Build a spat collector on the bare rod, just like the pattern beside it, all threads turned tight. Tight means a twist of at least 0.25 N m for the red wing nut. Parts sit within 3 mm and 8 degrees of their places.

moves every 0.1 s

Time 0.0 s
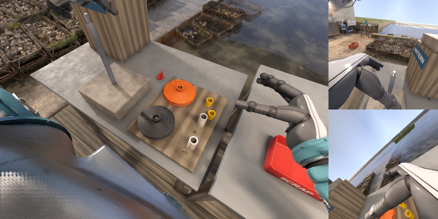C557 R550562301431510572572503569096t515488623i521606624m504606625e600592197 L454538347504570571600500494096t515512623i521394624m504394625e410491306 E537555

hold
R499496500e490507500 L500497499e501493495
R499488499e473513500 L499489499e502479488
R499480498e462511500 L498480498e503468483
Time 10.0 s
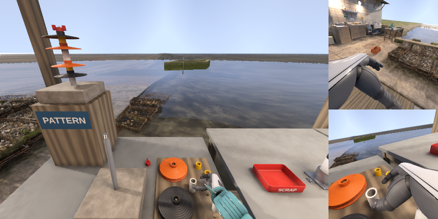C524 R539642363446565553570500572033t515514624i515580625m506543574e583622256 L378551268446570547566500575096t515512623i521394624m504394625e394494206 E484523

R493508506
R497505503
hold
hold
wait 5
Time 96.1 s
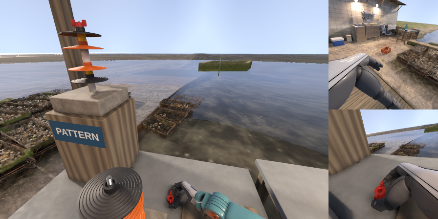C524 R508654353425566504505500600033t515513625i515580626m507544574e594609277 L378551269446570547566500575096t515512623i521394624m504394625e393494206 E484523

R500493500m500500497
R500485500t500505499i500496499m500500497
R501472497500499501500m500500497
R500461492500498501500m500500497
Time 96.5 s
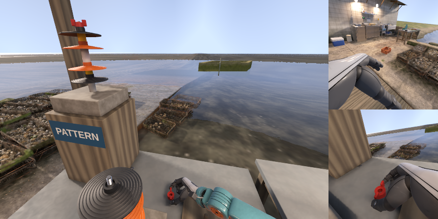C524 R508645352424565503504500600032t515514624i515579625m507544570e596607277 L378551269446570547566500575096t515512623i521394624m504394625e394494206 E484523

R499459478499496500500i500496500
R499465468500494500500e523484497
R499481476500495500500e516488498
R500493490
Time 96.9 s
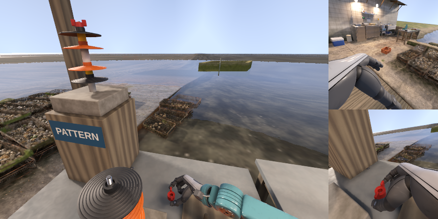C524 R507633342425566498498500600032t515514624i515579625m507544568e604602276 L378551268446570547566500575096t515512623i521394624m504394625e393494206 E484523

R503484495
R507467493500502501500
R508458488
R507459485500501500500
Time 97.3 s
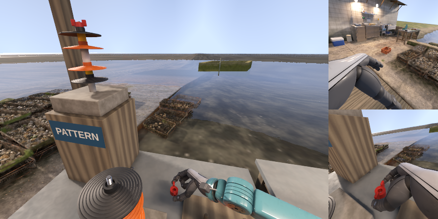C524 R510619338424565500500500600032t515514624i515579625m507544568e608598276 L378551268446570547566500575096t515512623i521394624m504394625e393494206 E484523

R505469487499501500500
R503480492
R501491496500500500500
R500497499
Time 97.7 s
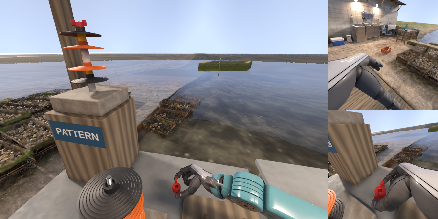C524 R511612335424565500500500600032t515514624i515579625m507544568e611594276 L378551268446570547566500575096t515512623i521394624m504394625e393494206 E484523

hold
hold
hold
R500496500e499499498 L500496499e502495499
R500489500e496497495 L500489499e504487497
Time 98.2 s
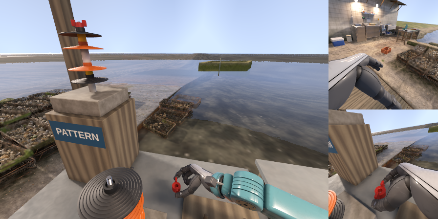C524 R511611336424565500500500600032t515514624i515579625m507544568e611595276 L378550269446570547566500575096t515512623i521394624m504394625e394495206 E484523

R500482499e494493492 L501482498e506479497
R500477499501500500500e493490492 L501477499e506475497
R500472500e493487494 L500473500500500500500e507474496
R500475500500500500500e494486495 L500475500e506476497
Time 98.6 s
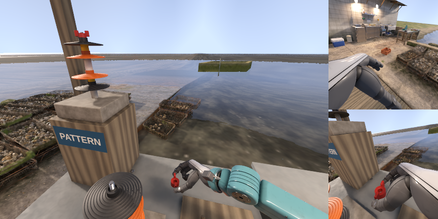C524 R510609339424565501500499600032t515514624i515579625m507544568e607600277 L377549272446570547566500575096t515512623i521394624m504394625e395494208 E484523

R500479500e495485495 L500479500e504477498
R500481500e496485495 L500480500e504477499
R500480500e496484495 L500480500e504477499
R500479500e495484496 L500480500e504477499
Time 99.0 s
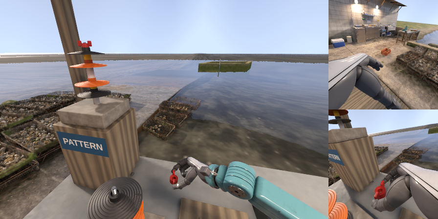C524 R509610342424565501500499600032t515514624i515579625m507544568e604602278 L376549275446570547566500575096t515512623i521394624m504394625e396493210 E484523

R500480500e495484496 L500480500e504477500
R500480500e495484496 L500479501e504477500
R500480500e494485496 L500479501e504477500
R500481501e494486495 L500481501e504478500
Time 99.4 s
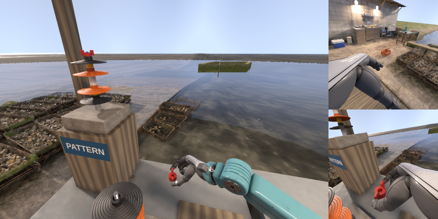C524 R509610345424565500500500600032t515514624i515579625m507544568e601604279 L376549278446570547566500575096t515512623i521394624m504394625e397492213 E484523

R500485501e494487494 L499484501e503479502
R500490500499500500500e493490493 L499490501e502481504
R500497500e495497495
hold
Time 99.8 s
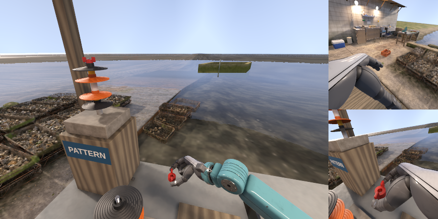C524 R508613347424565500500501600032t515514624i515579625m507544568e598606279 L375552280446570547566500575096t515512623i521394624m504394625e398490216 E484523

hold
hold
hold
R496497497500499500500
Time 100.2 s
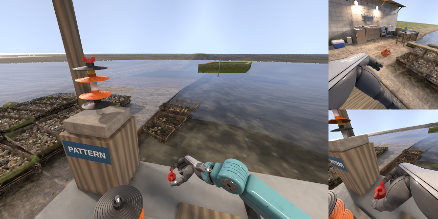C524 R508612347424565500500501600032t515514624i515579625m507544568e598606279 L375551280446570547566500575096t515512623i521394624m504394625e398490216 E484523

R489495495500496500500
R480491490500492500500
R471488484500489500500
R465485480501487500500
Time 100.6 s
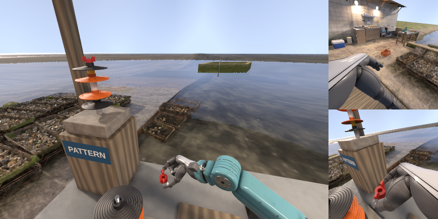C524 R498608341425565490487500599032t515514624i515579625m507544568e594606283 L375551280446570547566500575096t515512623i521394624m504394625e398490216 E484523

R461484479501485500500
R459483478500484500500
R459483478500485500500
R459483478500485500500
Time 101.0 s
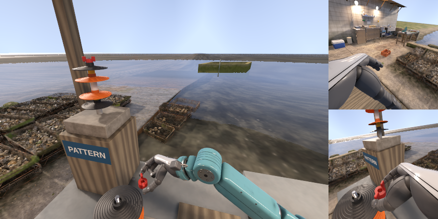C524 R481601331429566474466500594032t515514624i515579625m507544568e583606291 L375551280446570547566500575096t515512623i521394624m504394625e398490216 E484523

R460483478500485500500
R463485480500486500500
R468489483500488500500
R479498489500492500500
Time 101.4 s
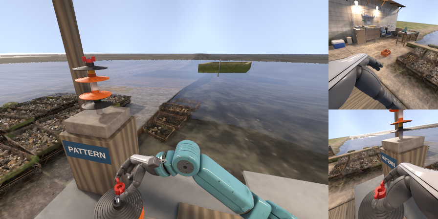C524 R466596322436566461448500585032t515514624i515579625m507544568e570603299 L375551280446570547566500575096t515512623i521394624m504394625e398490216 E484523

R491506495
R498507499
hold
hold
